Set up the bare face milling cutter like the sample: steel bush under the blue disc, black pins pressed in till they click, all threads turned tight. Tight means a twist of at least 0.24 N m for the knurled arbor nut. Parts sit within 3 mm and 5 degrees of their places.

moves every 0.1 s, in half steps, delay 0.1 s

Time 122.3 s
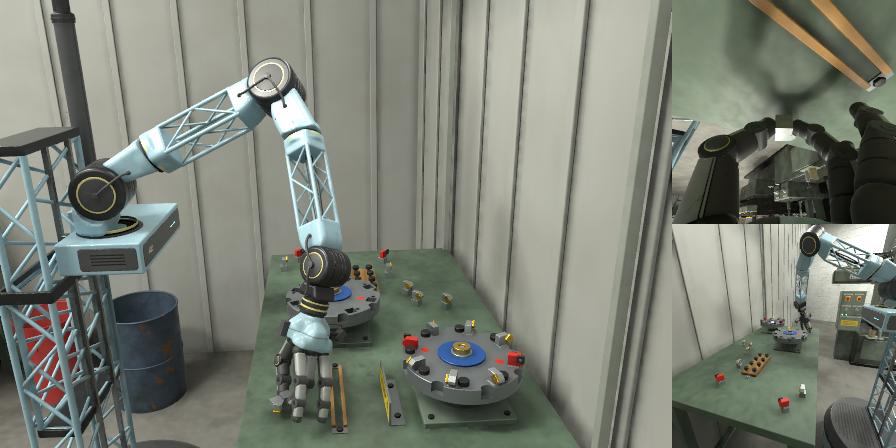C517 R470672506470591472557493418017t500479675i530594676m500519678r470595676e464519596

R488506470498486500500
R495506481500494500500
R497504490
hold
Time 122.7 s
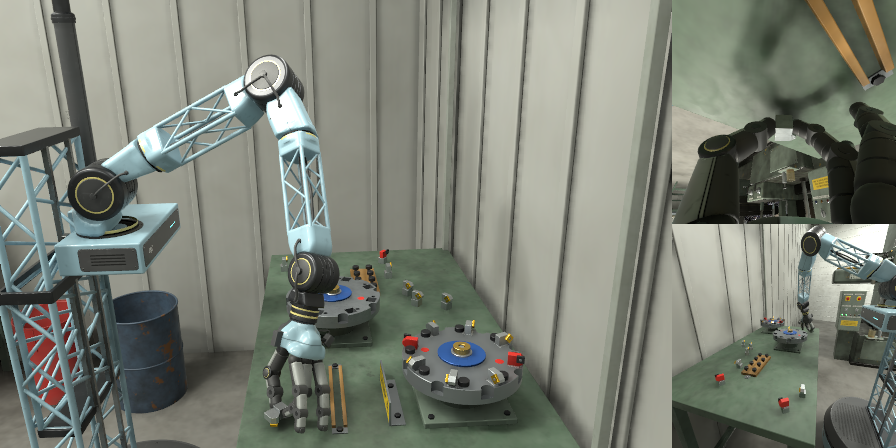C517 R468673499475591468568493427017t500479675i530594676m500519678r470595676e464518590

R500500500498500500500
hold
hold
R500500500
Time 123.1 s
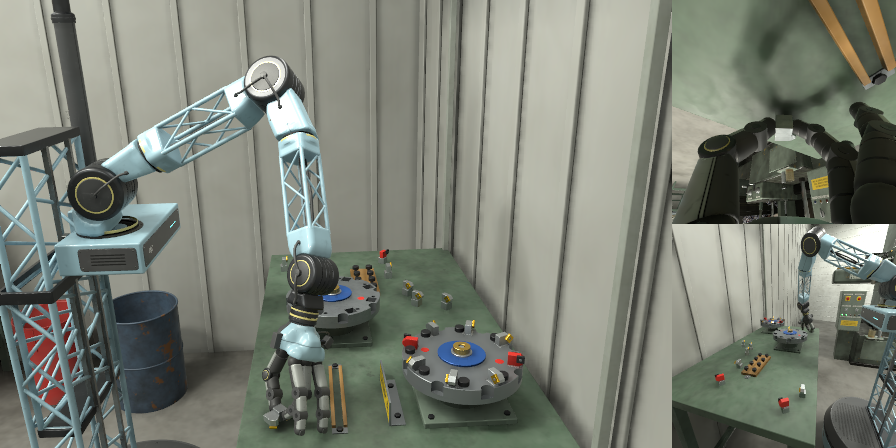C517 R468674498475591467568493427017t500479675i530594676m500519678r470595676e464519590

R500504502
R500510502
R500512500
R500510500
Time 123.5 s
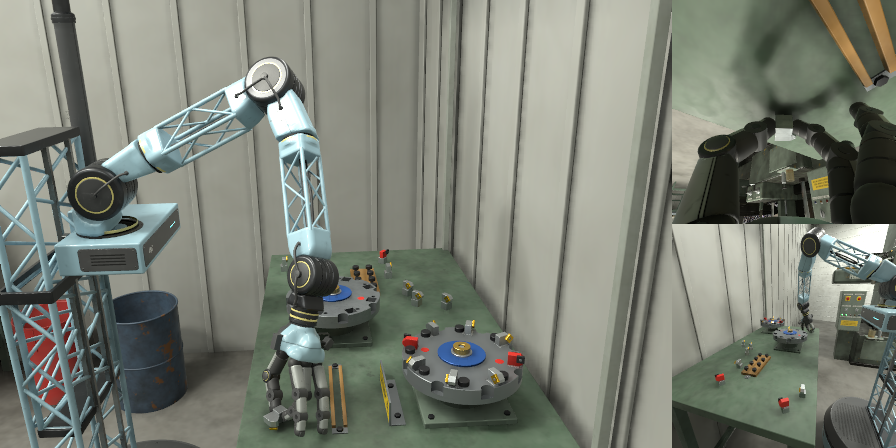C517 R468675498475591467568493427017t500479675i530594676m500519678r470595676e465520590

R500506500
R500498500
hold
hold
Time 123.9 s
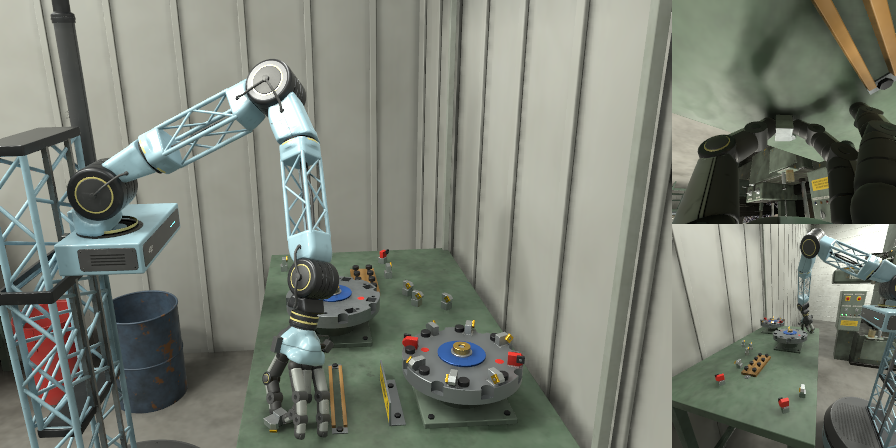C517 R468676498475591467568493427017t500479675i530594676m500519678r470595676e465520590

hold
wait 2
R500500500t500520491m500467483
Rt500507498m500488496
Rt500499500m500500501
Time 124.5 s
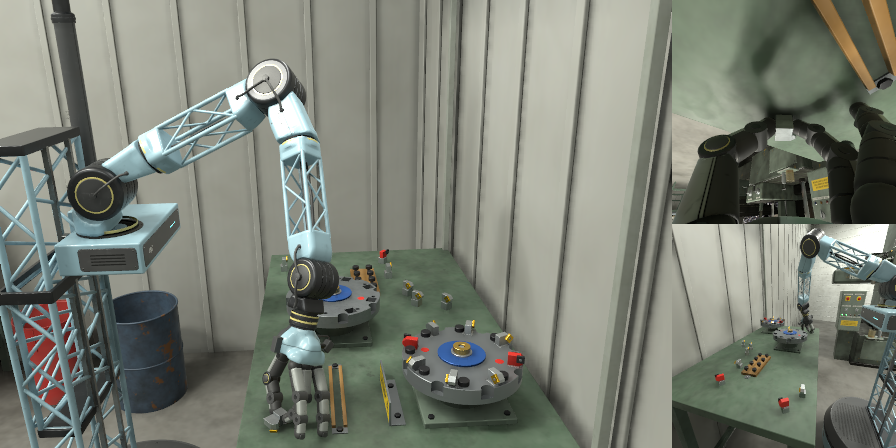C517 R468676498475591467568493427017t500479675i530594676m500519678r470595676e465520590

Rm500501500
Rt500499500
Rm500500499
Rt500497500m500502499
